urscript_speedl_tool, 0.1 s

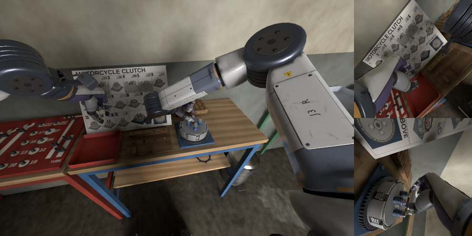R 72 366 447, 76 64 2, 5 -8 100, 26, tips 16 17 125, 15 74 125, 6 43 74, -10 40 66, -21 39 60. L -252 273 325, 0 100 0, -9 0 -100, 11, tips 15 -28 124, 15 -66 126, 7 -43 74, -10 -40 66, -22 -39 59. Base. Camera 1305, 0 65 76, 100 0 0

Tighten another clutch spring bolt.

speedl(in_tool([-0.017, -0.005, -0.018, -0.44, 0.05, -0.38]), a=5) # right
rq_move(181) # right
set_thumb([-0.005, 0.035, -0.002]) # right
set_index([0.000, 0.000, 0.000]) # right
set_middle([0.000, 0.000, 0.000]) # right
set_ring([0.000, 0.000, 0.000]) # right
set_little([0.000, 0.000, 0.000]) # right
speedl(in_tool([0.000, 0.000, 0.000, 0.00, 0.00, 0.00]), a=5) # left
rq_move(224) # left
set_thumb([0.000, 0.000, 0.000]) # left
set_index([0.000, 0.000, 0.000]) # left
set_middle([0.000, 0.000, 0.000]) # left
set_ring([0.000, 0.000, 0.000]) # left
set_little([0.000, 0.000, 0.000]) # left
set_base([0.000, 0.000, 0.00])
